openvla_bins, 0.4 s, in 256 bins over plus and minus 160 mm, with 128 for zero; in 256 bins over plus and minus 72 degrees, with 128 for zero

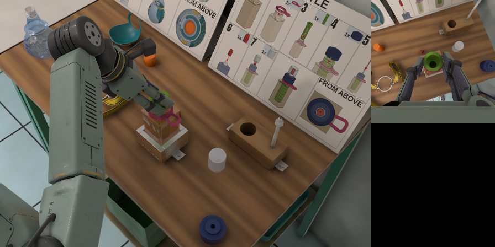R -62 -57 900, 48 31 82, 45 72 -53, 43. Camera 863, 0 -60 -80

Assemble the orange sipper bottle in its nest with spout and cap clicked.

128 130 132 128 128 128 87
